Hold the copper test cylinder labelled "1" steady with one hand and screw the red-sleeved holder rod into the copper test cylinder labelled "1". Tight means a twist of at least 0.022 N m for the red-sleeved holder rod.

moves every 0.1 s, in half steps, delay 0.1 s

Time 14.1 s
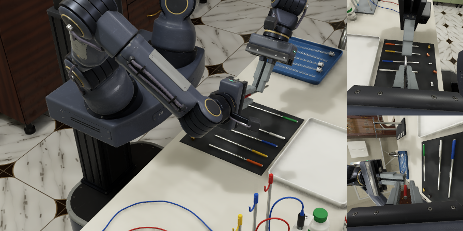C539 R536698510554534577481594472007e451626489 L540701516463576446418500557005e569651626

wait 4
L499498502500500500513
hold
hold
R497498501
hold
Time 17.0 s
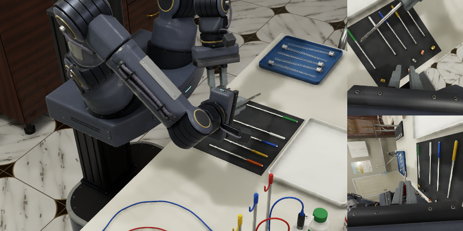C539 R530698502554534577480594472005e448627488 L517713528508594466406495465018e536619609

L484538505504470495500
L490534505503478497500
L492526504503486499500
L497516503
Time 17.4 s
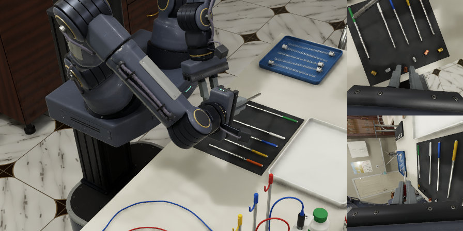C539 R530698502554534577481594472005e448627488 L514721528517594472415500448018e532619601

L497508501
hold
hold
hold
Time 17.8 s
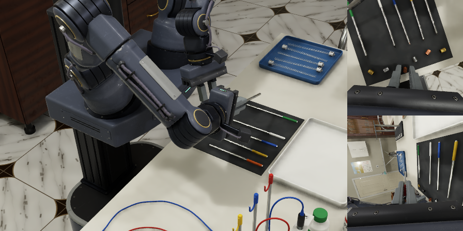C539 R530698502554534577481594472005e448627488 L513723528517594472415500447018e532619600

hold
L501504503
L501508503500498500500
L501508504
L499506502
L499508502
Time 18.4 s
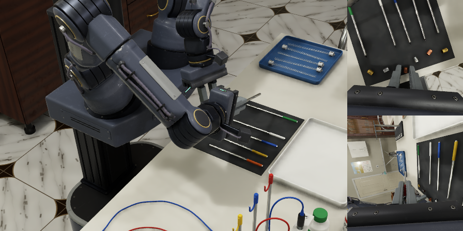C539 R530698502554534577481594472005e448627488 L514724528517595472416500446018e532620599

L499508502
L501508503500498500500
L501506503
L499504502
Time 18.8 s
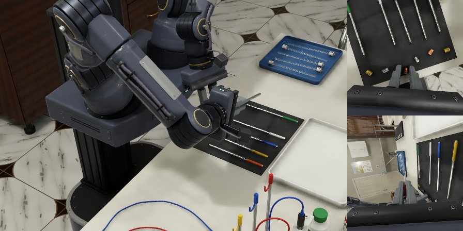C539 R530698502554534577481594472005e448627488 L514726528518595473416500445018e532620597

L499502504
L499504504
hold
L499504502
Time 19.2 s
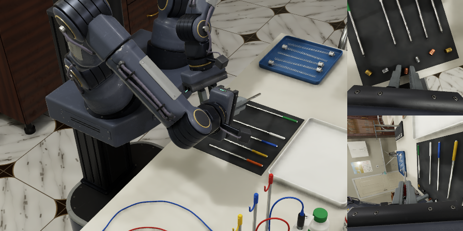C539 R530698502554534577481594472005e448627488 L514727529518594473416500445018e532620597

L499498502
hold
hold
L499500502
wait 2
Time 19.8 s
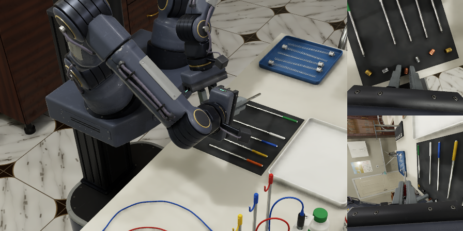C539 R530698502554534577481594472005e448627488 L514727528518595473416500445018e532620597

L499498502498500499482
hold
hold
hold
hold
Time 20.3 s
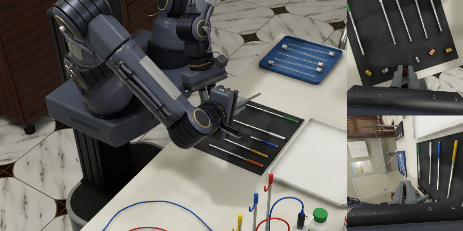C539 R530698502554534577481594472005e448627488 L514727528518594472416500445009e531620597

hold
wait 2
L503486503500504500500
L508474502499508502500
L514464502497518503500
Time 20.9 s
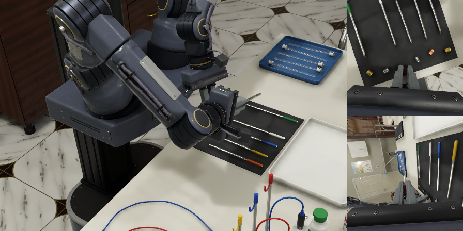C539 R530698502554534577481594472005e448627488 L514724529517594471415499448009e532619600

L520460502497528503500
L528462505494534504500
L532468504494538504500
L537474504492538504500
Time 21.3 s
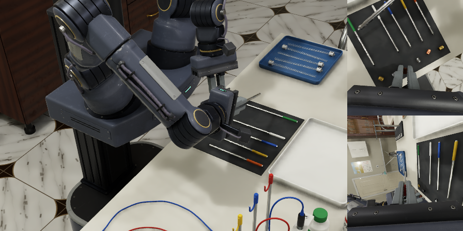C539 R530698502554534577481594472005e448627488 L519717529508594466406495465009e536619609

L541476503491538503500
L544480506491538503500
L545482504491538503500
L547486503489538503500
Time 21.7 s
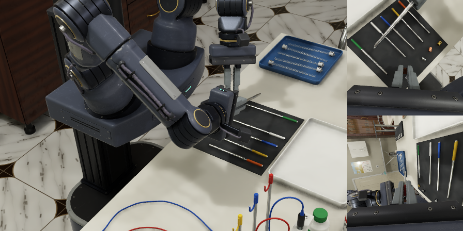C539 R530698502554534577481594472005e448627488 L529712529494591459400491496009e546624622

L546488502487538502500e556548541
L544488502485536499500
L542490499485536499500
L537492495483536501500
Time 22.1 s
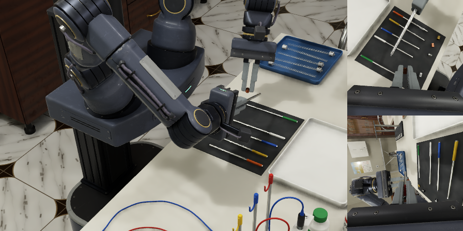C539 R530698502554534577481594472005e448627488 L539710529481587454403491523009e557634631

L533494494483536501500
L528494492482534498500
L520494490482532498500
L511496487485526499500
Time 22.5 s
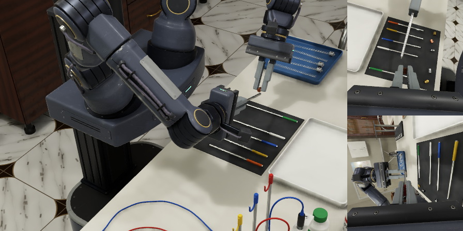C539 R530698502554534577480594472005e448627488 L545709528469580449412496548009e566647634

L505498485487520500500
L499496485492512499500
L498496487496506499500
L496498492
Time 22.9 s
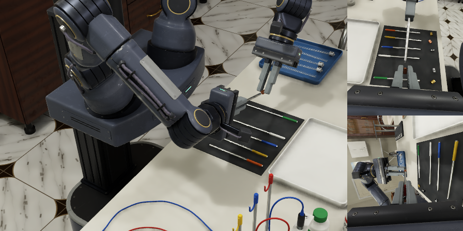C539 R530698502554534577480594472005e448627488 L545708524464577448417500557009e569652633

hold
L497498501
L497498501
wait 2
R499500504
